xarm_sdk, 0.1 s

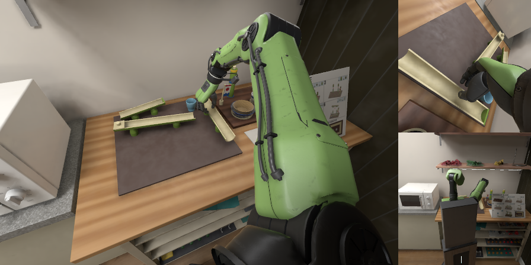R 556 -485 98, 7 -35 -93, 27 91 -32, 19, tips 15 30 124, 24 64 126, 6 64 125, -10 40 66. Base. Head -40 45. Camera 112 -53 554, 54 -45 -70, -64 -77 0
arm.set_servo_cartesian([556.4, -485.3, 98.2, -160.8, 9.1, 166.5])
arm.set_gripper_position(167)
arm.move_thumb(15.0, 29.9, 124.3)
arm.move_index(23.7, 63.8, 125.6)
arm.move_middle(6.4, 63.9, 125.0)
arm.move_ring(-9.8, 40.1, 65.8)
base.move(0.0, 0.0, 0.0)
head.move(-39.9, 44.8)

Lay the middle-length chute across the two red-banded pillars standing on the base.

arm.set_servo_cartesian([557.1, -485.2, 81.1, -159.4, 9.5, 166.8])
arm.set_gripper_position(171)
arm.move_thumb(15.1, 29.8, 124.4)
arm.move_index(23.7, 63.4, 125.6)
arm.move_middle(6.4, 63.5, 125.0)
arm.move_ring(-9.9, 40.1, 65.9)
